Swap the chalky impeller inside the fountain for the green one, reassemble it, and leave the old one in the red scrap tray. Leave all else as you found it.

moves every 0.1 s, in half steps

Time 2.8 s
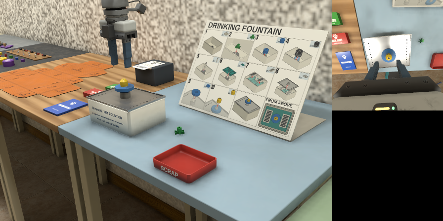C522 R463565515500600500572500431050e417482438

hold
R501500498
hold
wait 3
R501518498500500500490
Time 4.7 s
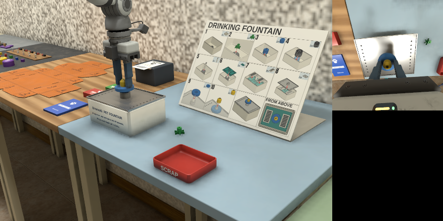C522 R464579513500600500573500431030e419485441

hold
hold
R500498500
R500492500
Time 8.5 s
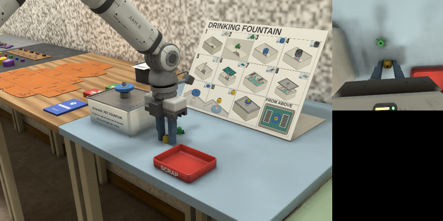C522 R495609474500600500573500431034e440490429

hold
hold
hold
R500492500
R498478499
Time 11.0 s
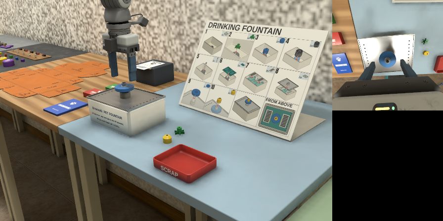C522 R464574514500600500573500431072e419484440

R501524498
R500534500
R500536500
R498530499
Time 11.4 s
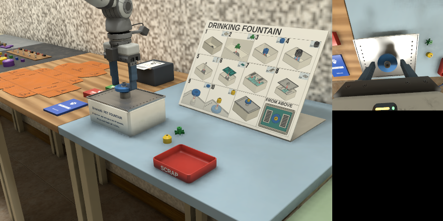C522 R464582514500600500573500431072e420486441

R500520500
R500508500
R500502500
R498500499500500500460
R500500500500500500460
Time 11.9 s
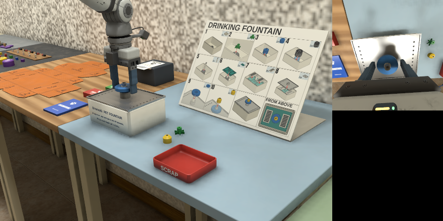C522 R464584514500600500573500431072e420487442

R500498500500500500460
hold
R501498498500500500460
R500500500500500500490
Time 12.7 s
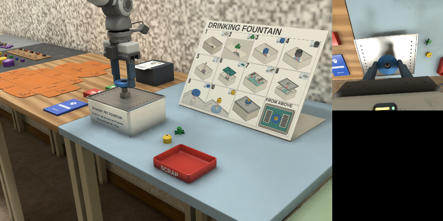C522 R464578514500600500573500431057e420486441

R503448488
R510460463
R518478436
R527496413
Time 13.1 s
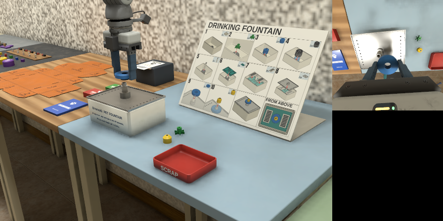C522 R467571503500600500573500431057e418480434

R532510400
R532522396
R531530398
R530538401
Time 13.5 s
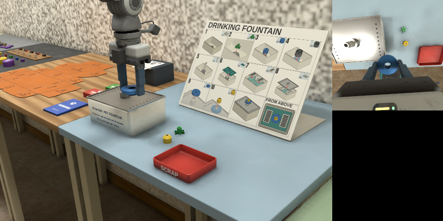C522 R474577481500600500573500431057e420473423

R527548407
R526560415
R523574427
R516584446
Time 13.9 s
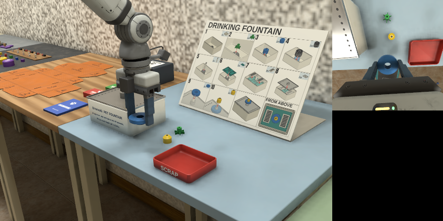C522 R479592464499600500573500431057e425473417

R510586463
R505572480
R502554492
R499536497
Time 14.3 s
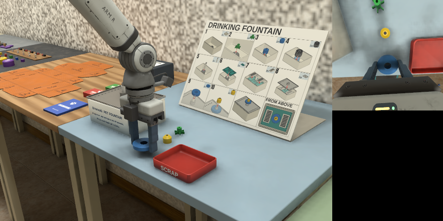C522 R480606460500600499573500431057e432478420

R500524500
R500512500
hold
hold
hold
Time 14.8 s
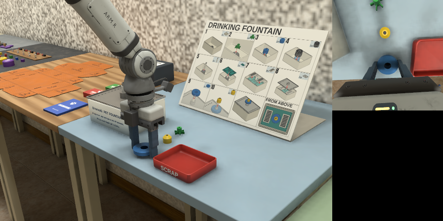C522 R480608460500600500573500431057e433480422

hold
R500500500501500498515
hold
hold
hold
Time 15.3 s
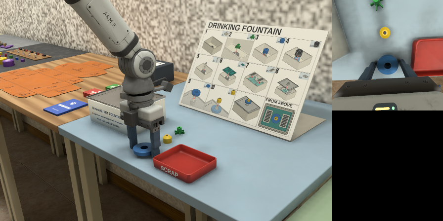C522 R480608460500600500573500431072e433480421

R500488500
R500470500
R498448510500500500476
R493426525
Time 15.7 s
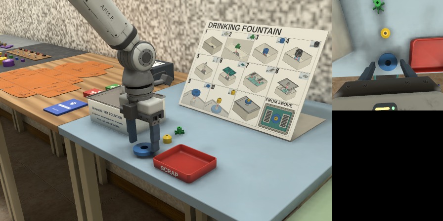C522 R480602461501600500573500431072e430477420

R485418546
R478424567
R475436583
R473448593
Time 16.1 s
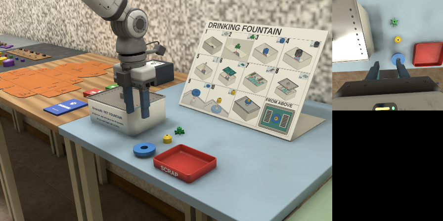C522 R476586474501600500573499431048e423474421

R469456596
R468460598
R470462599
R470466599
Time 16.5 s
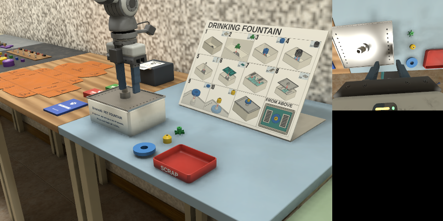C522 R469576496501600500573499431048e419477429

R472474590
R477484575
R485496552
R494508528
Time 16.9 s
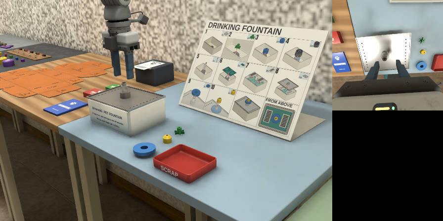C522 R464573512501600500573499431048e418483438

R497510512
hold
R498502499
hold
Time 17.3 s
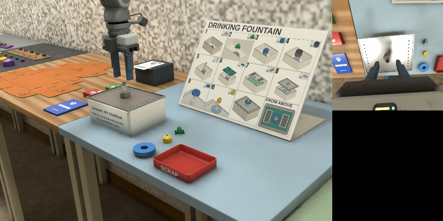C522 R464574514500600500573500431048e418484439

hold
R500516500
R500536500
R500552500
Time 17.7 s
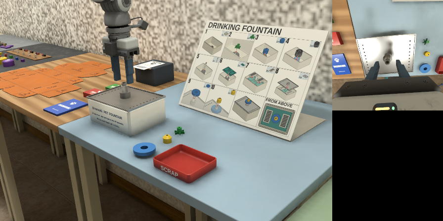C522 R464578514500600500573500431048e419485440

R500554500
R501544498
R501530498
R500514500
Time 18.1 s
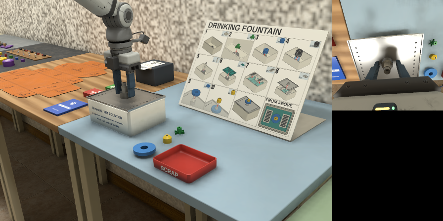C522 R464588514500600500573500431048e421488443

hold
hold
R498500499500500500460
R498500499500500500460
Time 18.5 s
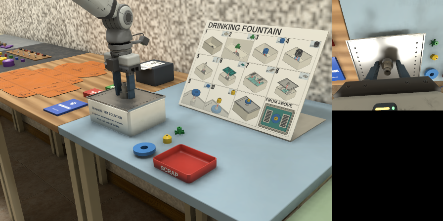C522 R464588514500600500573500431048e421488443

R500498500500500500460
R500498500500500500460
hold
hold
R501496498
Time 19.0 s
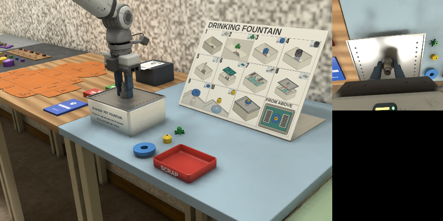C522 R464588514500600500573500431031e421488443

R500480500
R500462500
R500446500
R501438498
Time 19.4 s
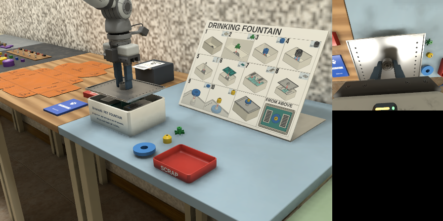C522 R464581514500600500573500431031e420486441

R504440495499504502500
R511446490500508500500
R530466474500512500500
R543484458500516500500
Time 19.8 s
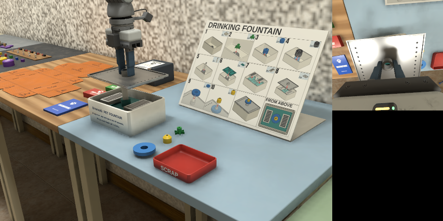C522 R468570509500600500568500426031e419482437

R546496457500526500500
R542504462500534500500
R553512452500536500500
R569518437500536500500
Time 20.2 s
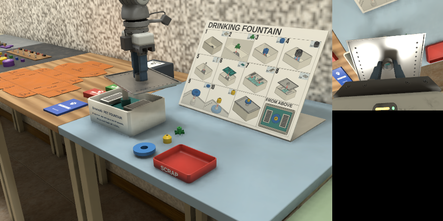C522 R480572499500600500547500412031e424481433

R577520428500536500500
R578522426498536499500
R579522424498538499500
R581522425500538500500
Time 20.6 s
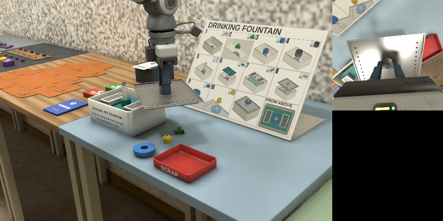C522 R497577483500600500520500402031e432483427

R580520427501536498500
R580522427499536497500
R578522426498536499500
R580522427500536500500
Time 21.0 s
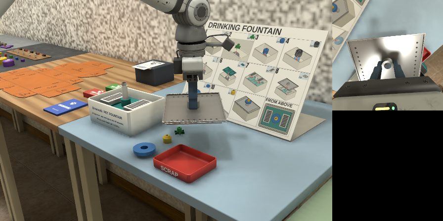C522 R512582468500600500496500400031e442486421

R580522427500536500500
R578522426500536500500
R578522426500536500500
R577520428498536499500
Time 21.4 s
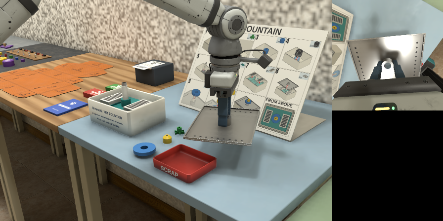C522 R532587450499600500465500406031e453493414

R568520439499536497500
R554518450501538498500
R543516458500536500500
R540520461500534500500
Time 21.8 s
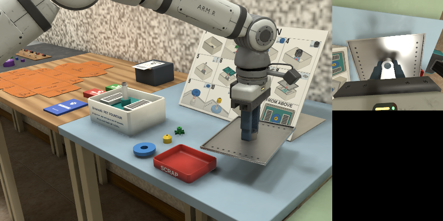C522 R544592439500600500441500419031e461501409

R547536455498528499500
R550550453498520499500
R537554466500514500500
R518546484501512498500
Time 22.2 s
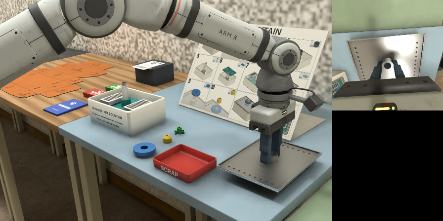C522 R552603431499600500430500429031e469512406

R504532495
R499522497500502500500
R500510500
hold
hold
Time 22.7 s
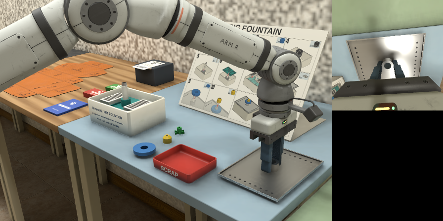C522 R553606431500600500428500430031e470514406

R497502501
hold
hold
hold
R500498500500500500500
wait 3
R500500500500500500517
hold
hold
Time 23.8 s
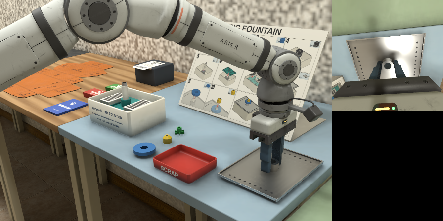C522 R553606431500600500428500431039e470514406

hold
hold
hold
R500492500
R498478499
